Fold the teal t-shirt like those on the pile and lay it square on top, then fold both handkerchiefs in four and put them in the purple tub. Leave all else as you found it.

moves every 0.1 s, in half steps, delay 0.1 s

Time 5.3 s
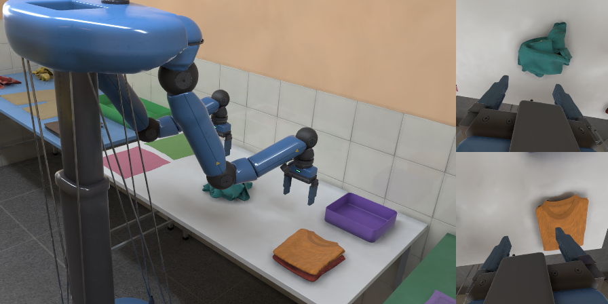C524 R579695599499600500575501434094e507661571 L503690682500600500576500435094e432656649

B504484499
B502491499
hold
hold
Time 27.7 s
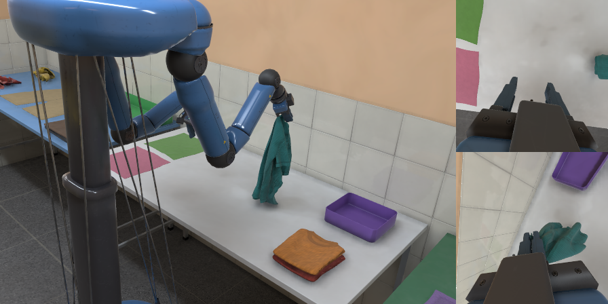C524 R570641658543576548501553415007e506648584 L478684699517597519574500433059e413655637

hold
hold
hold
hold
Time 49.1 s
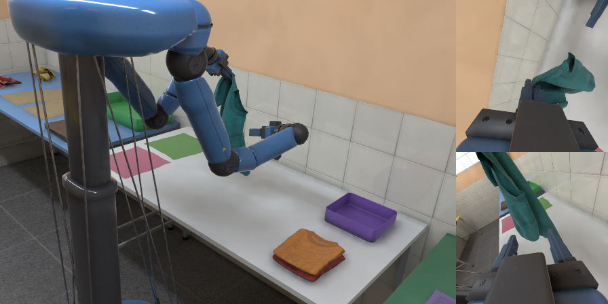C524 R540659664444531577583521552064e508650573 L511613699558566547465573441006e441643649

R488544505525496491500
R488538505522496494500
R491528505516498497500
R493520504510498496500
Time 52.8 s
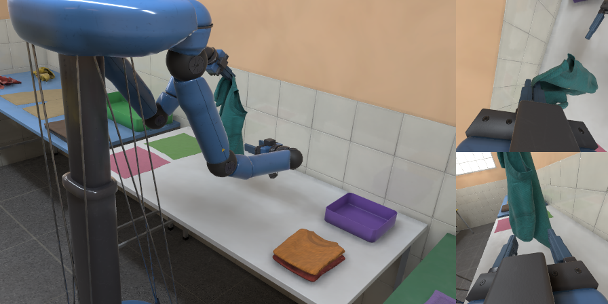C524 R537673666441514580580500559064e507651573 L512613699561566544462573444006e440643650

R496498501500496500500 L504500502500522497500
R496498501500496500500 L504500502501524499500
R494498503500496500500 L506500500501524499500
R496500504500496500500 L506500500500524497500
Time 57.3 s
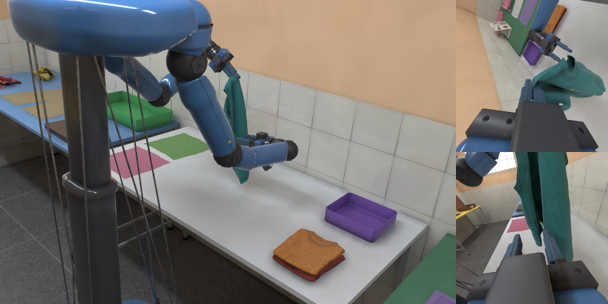C524 R524670675426510566566500575045e512646583 L517615701567559456440579514006e439629676

R460496531
R460498531503500503500
R460500531
R463502531
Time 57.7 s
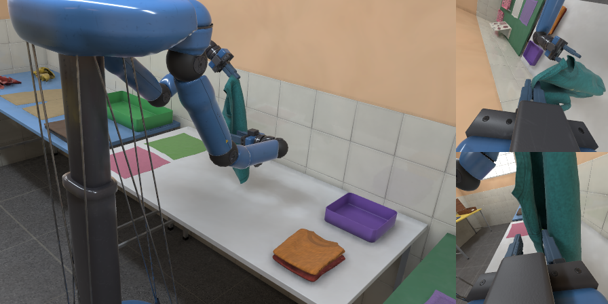C524 R515670682425507566566500575042e508647585 L517615701567559456440579514006e439629676

R467502527
R473502524501500499497
R481502517
R487502512500500500497
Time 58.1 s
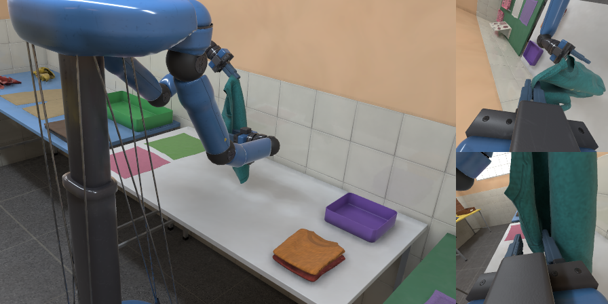C524 R509670688425507566566500575042e506647587 L517615701567559456440579514006e439629676

R494500505500500500497
R499498501500500500500
hold
hold
hold
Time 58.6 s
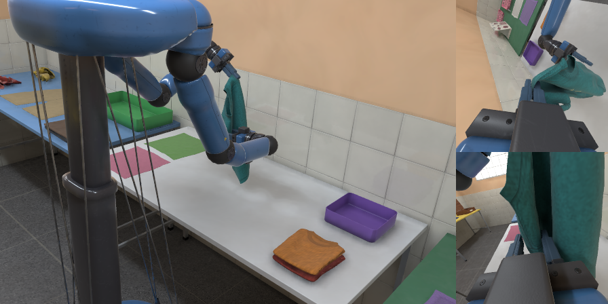C524 R507670690425507566566500575039e505646588 L517615701567559456440579514006e439629676

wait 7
R499500499500500500488
hold
hold
hold
hold
hold
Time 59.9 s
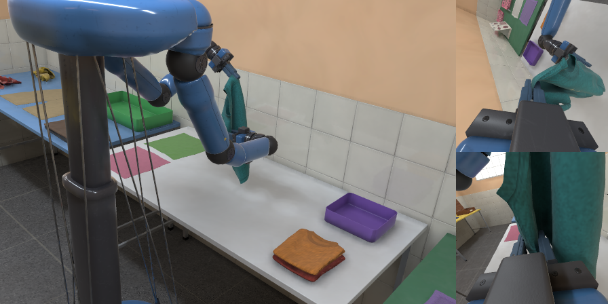C524 R507671689425507566566500575027e505647588 L517615701567559456440579514006e439629676

R500500500500500500486
hold
R500498500
hold
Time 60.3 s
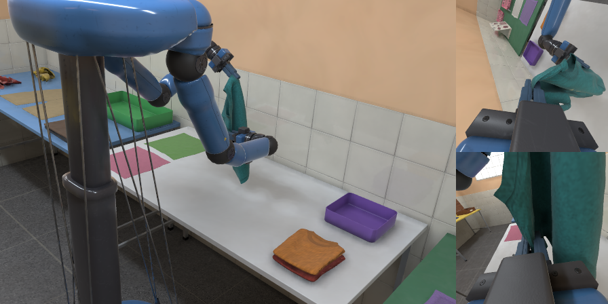C524 R507671689425507566566500575013e505647588 L517615701567559456440579514006e439629676

hold
R500500500500500500493
R500500500500500500493
hold
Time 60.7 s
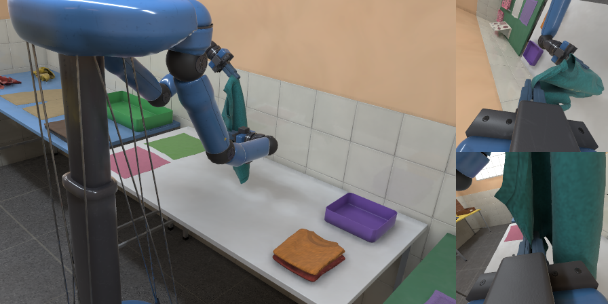C524 R507671690425507566566500575007e505646588 L517615701567559456440579514006e439629676

hold
hold
hold
hold
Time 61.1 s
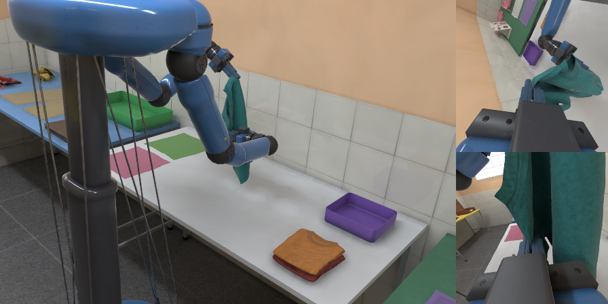C524 R508671690425507566566500575007e505646588 L517615701567559456440579514006e439629676

hold
hold
hold
hold
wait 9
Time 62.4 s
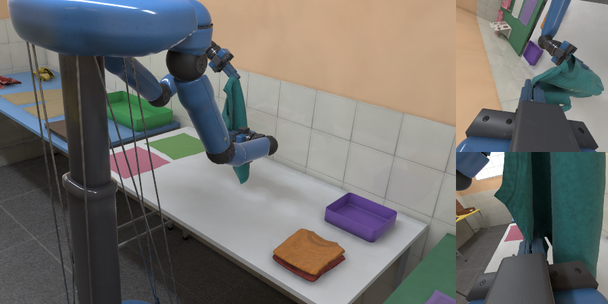C524 R508671690425507566566500575007e505646588 L517615701567559456440579514006e439629676

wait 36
R506496495499502496500 L499500501500498500500
R515494489498504491500 L500502503500494500500
R521492484496504490500 L498502504501490501500
R528490480495506486500 L496502504503486503500
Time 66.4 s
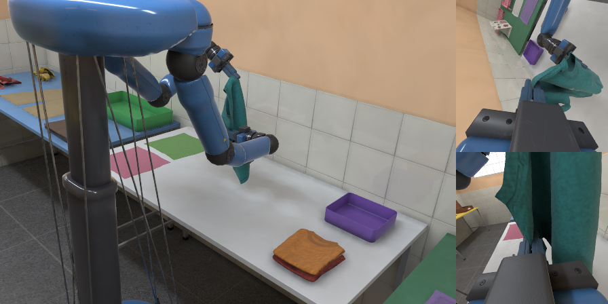C524 R509670689427510567567498574007e505647587 L517615701568559458440579513006e439630676

R537486478494508481500 L495504507503482503500
R542484475493508477500 L497506508501480501500
R542480475493508477500 L495506510501480501500
R544480477493510477500 L495506510501480504500
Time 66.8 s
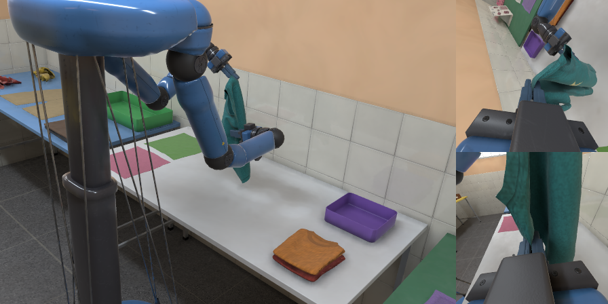C524 R517667684433523570571492570007e504649582 L517616703572561468437577506006e437632674

R541482479493510477500 L497506511503480503500
R539480481493510477500 L497506511503480503500
R536478483493510474500 L497506511503480503500
R533478486493510474500 L497504511503480503500
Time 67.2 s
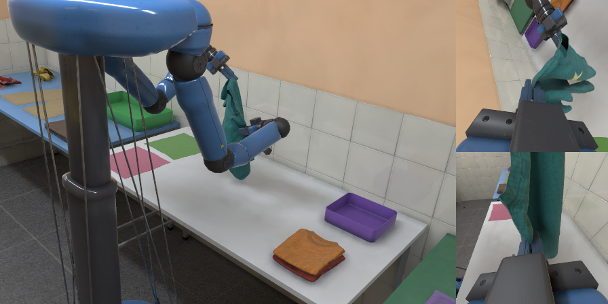C524 R526663679444539573574483566007e504650579 L516618705575564480435576497006e436635671

R532478487493508477500 L494506511503480503500
R533476489493508477500 L494506511503478503500
R533474489493510477500 L495506512503478503500
R533474492493510477500 L495504515503480503500
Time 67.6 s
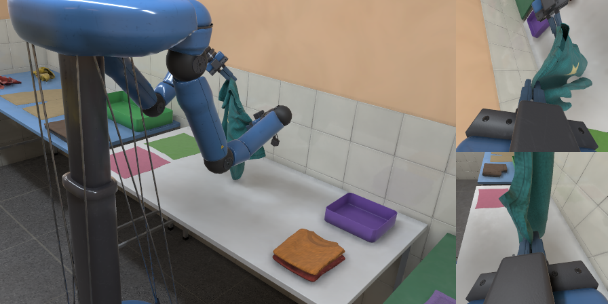C524 R534658676457552574574473562007e505650578 L515619708575566493434574488006e435637668

R533472492491510475500 L495504515503480503500
R532472493491510475500 L495504515503480503500
R531472496493510477500 L496506514503480503500
R530472497493508477500 L496506514503478503500
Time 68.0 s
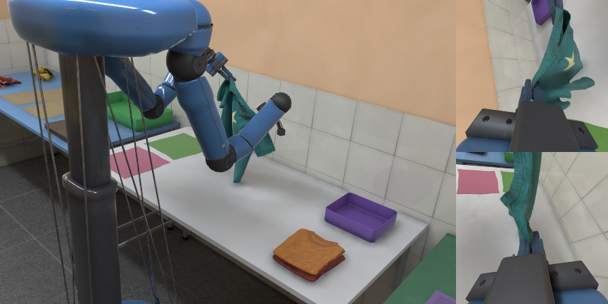C524 R541652674474563573573463558007e506649580 L514621711574567506435573480006e434639666

R530470497493508477500 L495506512503478503500
R528470499493510474500 L495506512503480503500
R525472501491510475500 L498504513503480503500
R524470503493510477500 L498504513503480503500
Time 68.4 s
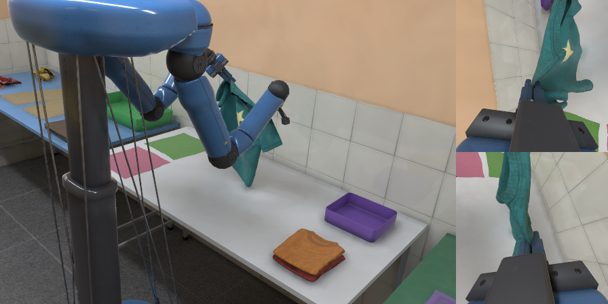C524 R548646674491571570569453555007e507648583 L513622714570569519437572471006e435640663

R522470504494510476500 L498506513503480503500
R519472507491510475500 L501506510503480503500
R519470507491510475500 L501506510503478503500
R519472507493510477500 L501506513503478503500
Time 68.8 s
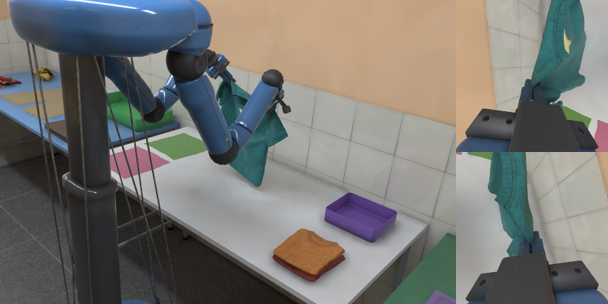C524 R552640675508574567564445553007e508646588 L513623717565570529440571463006e436641661

R519472507493510477500 L502506511503480503500
R519470507493508477500 L501506510503480503500
R518474508493508477500 L501506510503482503500
R517476507494508478500 L500506508503484503500
